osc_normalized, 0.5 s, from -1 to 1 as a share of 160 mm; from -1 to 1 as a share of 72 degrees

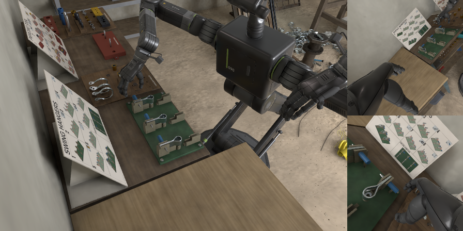R 479 -281 53, 0 -1 -100, 100 -3 0, 69, tips 15 6 124, 23 90 126, 6 91 125, -10 40 66, -21 39 60. L 326 366 311, 0 0 -100, -87 49 0, 96, tips 15 12 123, 21 -106 124, 4 -106 125, -13 -107 122, -28 -104 102. Base. Camera 999 546 861, -48 -52 -71, -75 67 2

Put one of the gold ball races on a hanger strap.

[-0.169, -0.167, 0.057, 0.001, 0.004, 0.287, 0.24, 0.000, 0.058, 0.001, 0.000, -0.085, 0.000, 0.000, -0.091, 0.000, 0.000, 0.000, 0.000, 0.000, 0.000, 0.000, -0.002, -0.002, 0.001, 0.000, 0.000, 0.000, -1.00, 0.000, 0.000, 0.000, 0.000, 0.000, 0.000, 0.000, 0.000, 0.000, 0.000, 0.000, 0.000, 0.000, 0.000, 0.000, 0.000, 0.000, 0.000]
